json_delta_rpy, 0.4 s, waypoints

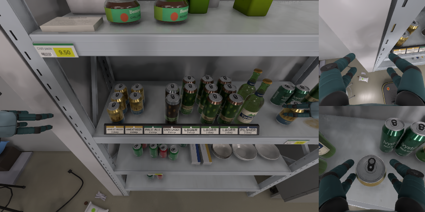R 576 -626 92, 70 12 -70, 17 -99 0, 77, tips 19 -46 131, 19 47 131, -19 47 131, -19 -47 131. L 418 398 206, 70 -10 -71, -14 -99 0, 72, tips 19 44 131, 19 -44 131, -19 -44 131, -19 45 131. Base. Head 0 45. Camera 134 -1 557, 71 0 -71, 0 -100 0

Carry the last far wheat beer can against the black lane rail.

{"right": {"position": {"x": -0.1, "y": -0.2, "z": -0.2}, "grip": 0.46, "thumb": {"thumb_x": 0.0, "thumb_y": 13.9, "thumb_z": 0.1}, "index": {"index_x": 0.0, "index_y": -13.4, "index_z": 0.1}, "middle": {"middle_x": 0.0, "middle_y": -13.4, "middle_z": 0.1}, "ring": {"ring_x": 0.0, "ring_y": 12.3, "ring_z": 0.1}}, "left": {"position": {"x": 0.2, "y": 0.0, "z": -0.1}, "grip": 0.64, "index": {"index_x": 0.0, "index_y": 0.3, "index_z": 0.0}, "middle": {"middle_x": 0.0, "middle_y": 0.3, "middle_z": 0.0}, "ring": {"ring_x": 0.0, "ring_y": -0.1, "ring_z": 0.0}}, "base": {"forward": 0.0, "left": -0.1, "turn_left": 0.0}, "head": {"pan": 0.1, "tilt": 0.0}}
